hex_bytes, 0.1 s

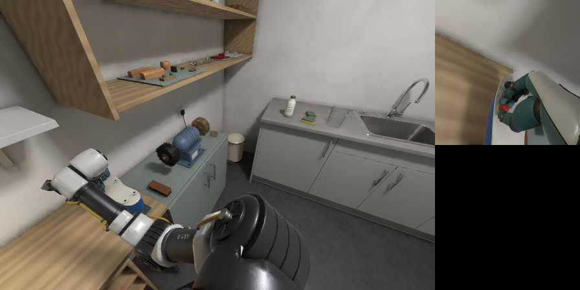R -467 511 391, -1 100 -1, -75 -1 66, 9, tips 15 34 124, 24 56 125, 6 59 126, -10 40 60, -21 40 55. Base. Camera 1535, 0 60 80, 100 -1 0

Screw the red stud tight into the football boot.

7FF7FA7FA7FB7FCA85FFF8008008008008008008008008008018067EF800800800800800800
